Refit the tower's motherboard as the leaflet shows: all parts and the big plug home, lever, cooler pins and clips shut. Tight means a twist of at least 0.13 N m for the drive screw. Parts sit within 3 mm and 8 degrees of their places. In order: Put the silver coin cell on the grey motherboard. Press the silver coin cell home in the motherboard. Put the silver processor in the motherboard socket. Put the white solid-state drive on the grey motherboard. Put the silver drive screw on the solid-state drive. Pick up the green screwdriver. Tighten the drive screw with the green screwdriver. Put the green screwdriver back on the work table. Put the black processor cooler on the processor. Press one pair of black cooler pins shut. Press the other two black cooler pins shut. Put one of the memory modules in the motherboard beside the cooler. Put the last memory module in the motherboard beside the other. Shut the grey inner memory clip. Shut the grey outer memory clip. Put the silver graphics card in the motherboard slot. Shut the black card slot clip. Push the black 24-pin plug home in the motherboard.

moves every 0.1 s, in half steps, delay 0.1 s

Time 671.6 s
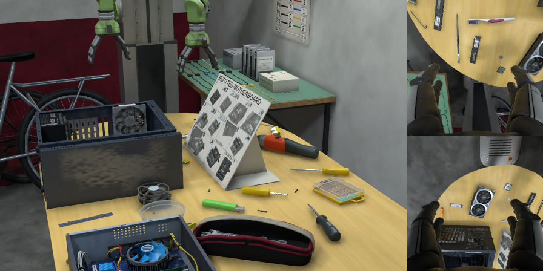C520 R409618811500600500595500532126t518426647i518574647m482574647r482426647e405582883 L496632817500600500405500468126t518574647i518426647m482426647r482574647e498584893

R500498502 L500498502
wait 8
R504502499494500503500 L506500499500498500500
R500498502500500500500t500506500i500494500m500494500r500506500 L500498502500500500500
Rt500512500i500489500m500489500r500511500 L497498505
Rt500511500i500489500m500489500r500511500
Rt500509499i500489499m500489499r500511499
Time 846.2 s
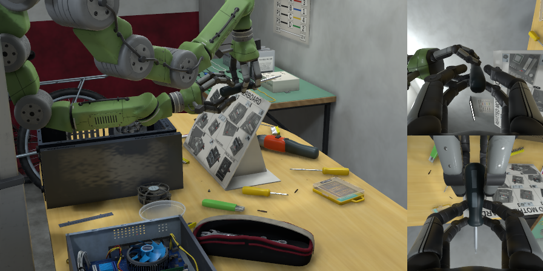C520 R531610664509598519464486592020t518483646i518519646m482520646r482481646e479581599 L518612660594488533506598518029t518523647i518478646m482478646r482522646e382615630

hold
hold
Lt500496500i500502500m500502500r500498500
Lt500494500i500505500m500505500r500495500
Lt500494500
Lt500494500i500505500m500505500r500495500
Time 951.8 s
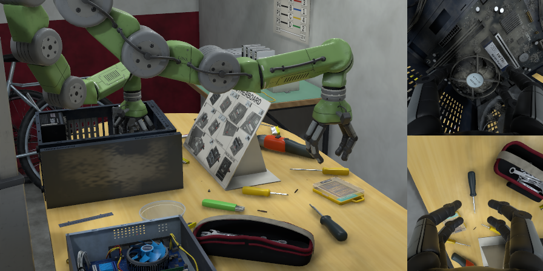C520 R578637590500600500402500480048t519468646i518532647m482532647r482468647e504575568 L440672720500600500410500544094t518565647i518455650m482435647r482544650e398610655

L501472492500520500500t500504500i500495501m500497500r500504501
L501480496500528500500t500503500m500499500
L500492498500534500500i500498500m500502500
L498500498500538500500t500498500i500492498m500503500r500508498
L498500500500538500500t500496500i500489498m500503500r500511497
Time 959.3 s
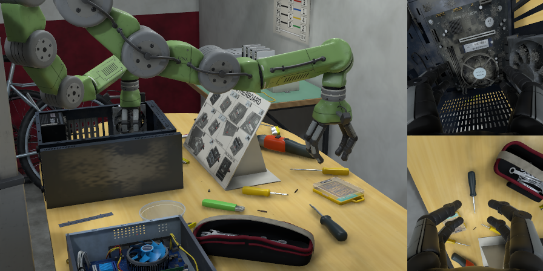C520 R578637590500600500402500480048t519468646i518532647m482532647r482468647e504575568 L439663718500600500498500600104t518560647i518440647m482440647r482559647e397609653

L509540515500516498500
L508538513500514498500
L501528508r500501500
L498520502
L498514500
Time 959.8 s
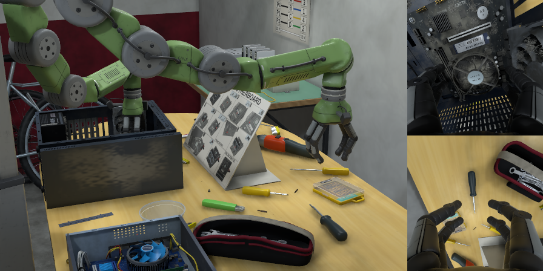C520 R578637591500600500402500480048t519468646i518532647m482532647r482468647e504575568 L440671721500600500507501600112t518564647i518436647m482437647r482564647e398609656

hold
hold
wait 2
Li500512502r500488502
Li500516503r500484503
Li500516502r500484502
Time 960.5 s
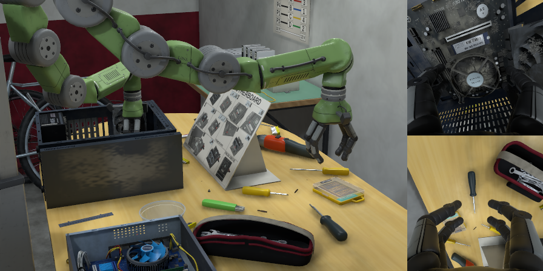C520 R578637590500600500402500480048t519468646i518532647m482532647r482468647e504575568 L440672721500600500507500600110t518564646i518438647m482437647r482562647e398609655

Li500516502r500484502
L498500498500502500500
hold
hold
hold
hold
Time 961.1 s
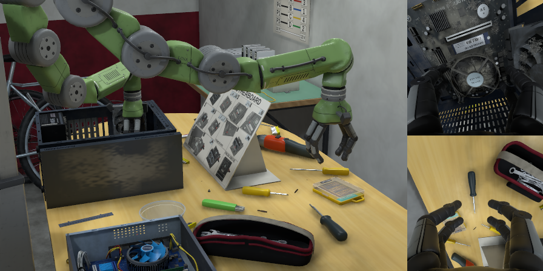C520 R578637590500600500402500480048t519468646i518532647m482532647r482468647e504575568 L440672721500600500506500600105t518564647i518443648m482437647r482558648e398609655

L498500498500510500500
L498500500500518500500
L498500500500520500500
L498500500500522500500
L498500498500522500500
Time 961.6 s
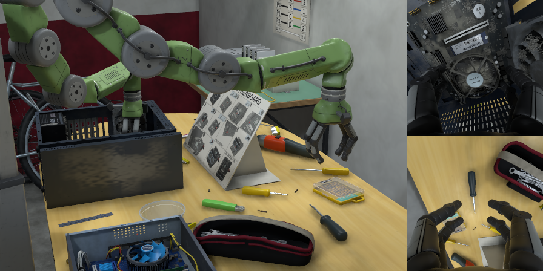C520 R578637590500600500402500480048t519468646i518532647m482532647r482468647e504575568 L440672721500600500512500599108t518564647i518440648m482437647r482559648e398609656

L500498498500522500500
L500498498500522500500
L500498498500520500500
L500498498500518500500
L500498498500518498500
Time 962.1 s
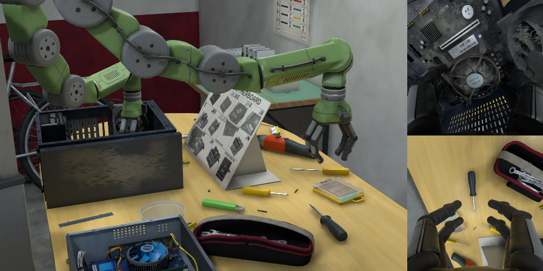C520 R578637591500600500402500480048t519468646i518532647m482532647r482468647e504575568 L440672721500600500531500595106t518564647i518442649m482437647r482560648e398609655

L500498498500516498500
L498498498500514500500i500504500r500493500
Li500503500r500495500
L498498500502502500500r500496500
Li500503500r500493500
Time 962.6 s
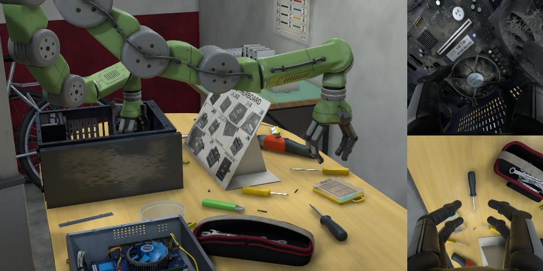C520 R578637590500600500402500480048t519468646i518532647m482532647r482468647e504575568 L440672720500600500544500590092t518564647i518457650m482437647r482544650e398609655

L500498500500500500500i500506500r500491500
Li500509500r500490500
L498498498i500511500r500490500
L498498498i500507500r500494500
Li500501500r500499500
Lt500501500i500498500m500499500r500501500
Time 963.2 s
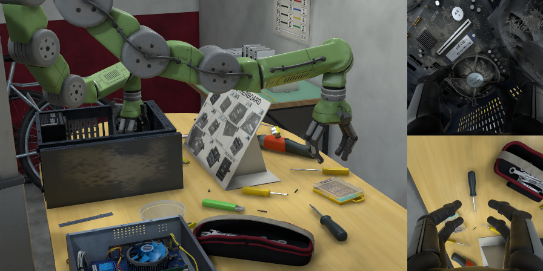C520 R578637590500600500402500480048t519468646i518532647m482532647r482468647e504575568 L440672721500600500544500590091t518564647i518457650m482437647r482542650e398609655

Lt500502500i500498500m500498500r500501500
Lt500503500i500497500m500497500r500502500
Li500498500m500499500
L498494498500498500500m500502500
L497476494500492500500t500498500i500493499m500504500r500508499
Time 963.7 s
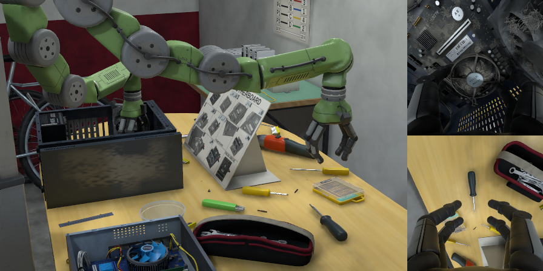C520 R578637590500600500402500480048t519468646i518532647m482532647r482468647e504575568 L440672721500600500544500590097t518567647i518454650m482434647r482544650e398609655

L497464492500484500500t500495500i500490498m500504500r500512498
L497470492500476500500t500495500i500490498m500504500r500512498
L495480493500468500500t500496500i500492498r500509498
L495484493498464500500t500497500i500495498r500505498
L495486495498464500500i500496499
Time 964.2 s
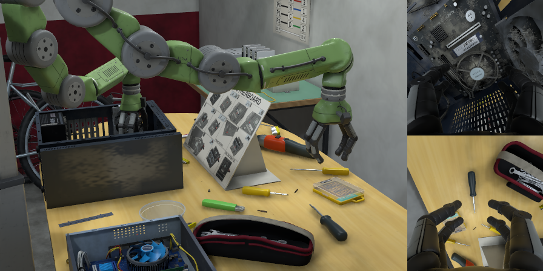C520 R578637590500600500402500480048t519468646i518532647m482532647r482468647e504575568 L439666719500600500527500596102t518562647i518444648m482440647r482557648e397609654

L495486495500464500500i500498499r500502499
L495486495500468500500
hold
L498498498500496500500
hold
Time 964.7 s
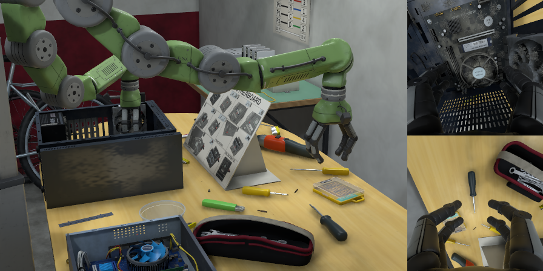C520 R578637590500600500402500480048t519468646i518532647m482532647r482468647e504575568 L439663718500600500499500600104t518560647i518441647m482440647r482560647e397609653

L498498498
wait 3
R498464498 L491470485500506500500
R498430498 L484440468502518498500
R496414499 L489418449502536498500
R493422497 L501408437502552498500
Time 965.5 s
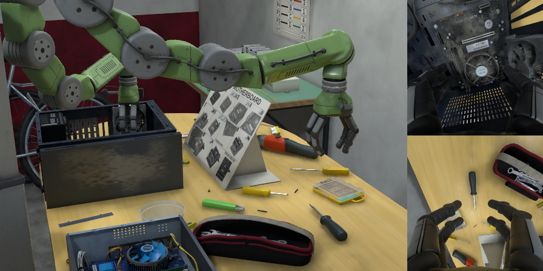C520 R578630591500600500402500480048t519468646i518532647m482532647r482468647e504573568 L437656715501600501505499600104t518560647i518440647m482440647r482560647e395609651

R498452498 L521414431502564498500
R500484498 L539430430500572500500
R500498500 L555452433498576502500
L566470436497578505500
L570484437496580503500
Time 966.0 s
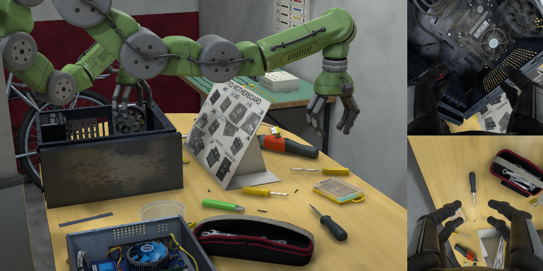C520 R578620590500600501402500480048t519468646i518532647m482532647r482468647e505569568 L444636697503600502561497580104t518560647i518440647m482440647r482560647e394602643

L572490437498578502500
L572492435498578500500
L570490433498578500500
L569490431500576500500
L569488431500576498500
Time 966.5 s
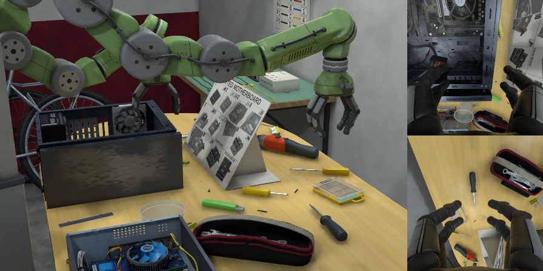C520 R578620590500600500402500480048t519468646i518532647m482532647r482468647e505569568 L464634680499600500599501517104t518560647i518440647m482440647r482560647e402596642

L569488431500578498500
L567490429500578498500
L567492429498576498500
L567492429498576498500
L567494429500576498500
